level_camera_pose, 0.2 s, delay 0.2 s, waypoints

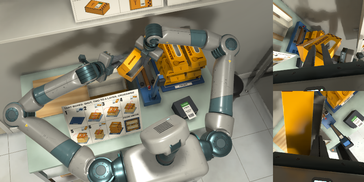R 78 1151 784, -10 99 9, 81 13 -57, 1. L -45 1087 758, 49 56 67, 31 -83 47, 22. Base. Camera 1578, 3 88 48, 100 -3 0
R519788446490599509581513443001 L489772439549556567531417547022 B500500500

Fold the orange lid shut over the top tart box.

R519788446491599508581512442001 L486770437549556566531417547022
